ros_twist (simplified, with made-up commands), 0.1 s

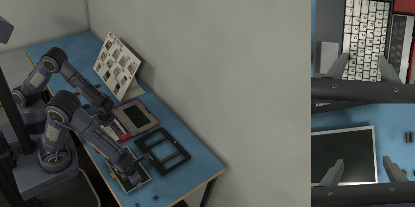R 327 -448 73, 29 11 -95, 1 -99 -11, 76. L 350 -58 41, -1 32 -95, 100 2 0, 60. Base. Camera -8 -1016 1160, 44 58 -68, 83 -56 5

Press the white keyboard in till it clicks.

right_twist: {linear: {x: 0.000, y: 0.000, z: 0.000}, angular: {x: 0.00, y: 0.00, z: 0.00}}
right_gripper: {position: 0.076}
left_twist: {linear: {x: -0.002, y: -0.006, z: 0.044}, angular: {x: 0.00, y: 0.00, z: 0.00}}
left_gripper: {position: 0.060}
cmd_vel: {linear: {x: 0.000, y: 0.000}, angular: {z: 0.00}}
